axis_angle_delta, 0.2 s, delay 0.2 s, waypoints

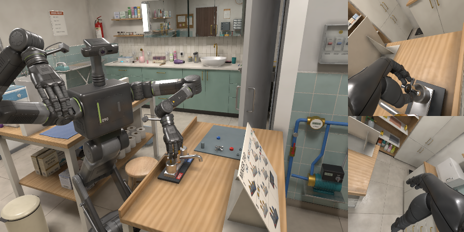R 368 -343 465, 0 0 -100, 100 0 0, 96, tips 15 -12 123, 21 106 124, 4 106 125, -13 107 122, -28 104 102. L 434 67 126, 6 -5 -100, -92 39 -7, 24, tips 14 -19 124, 23 -58 125, 6 -58 125, -10 -43 56, -22 -41 51. Base. Camera 1116 -592 703, -65 66 -37, 72 69 -4

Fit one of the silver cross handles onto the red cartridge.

right position: 0.0 -0.1 0.0
left position: 0.1 0.0 -1.3; rotation: 0.92 0.36 -0.12 1.7; gripper: 0.9; thumb: 0.1 -1.8 -0.4; index: -0.1 0.8 -0.3; middle: 0.0 0.8 -0.4; ring: 0.0 0.0 0.0; little: 0.0 0.0 0.0
base: 0.0 0.0 0.0
